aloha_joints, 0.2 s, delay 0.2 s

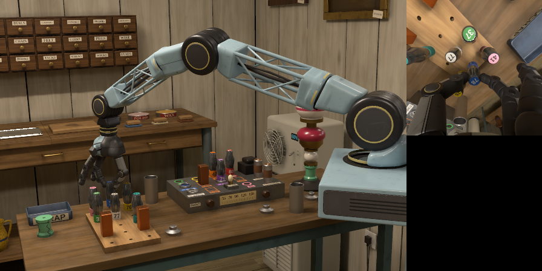R joints 7 65 -13 55 14 58 -11, 946 -196 129, 5 -1 -100, 99 -15 5, 21, tips 0 -23 174, 30 99 174, 0 21 177, -30 96 176. Torso joints 563. Base. Camera 44 1346 669, 33 -92 -21, -94 -33 -3
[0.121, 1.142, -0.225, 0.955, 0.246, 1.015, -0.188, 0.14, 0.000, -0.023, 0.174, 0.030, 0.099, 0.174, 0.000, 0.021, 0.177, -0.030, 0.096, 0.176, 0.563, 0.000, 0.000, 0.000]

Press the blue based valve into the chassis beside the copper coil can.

[0.115, 1.133, -0.238, 0.956, 0.257, 1.024, -0.193, 0.04, 0.000, 0.017, 0.152, 0.030, 0.096, 0.176, 0.000, -0.036, 0.136, -0.030, 0.096, 0.176, 0.562, 0.000, 0.000, 0.000]
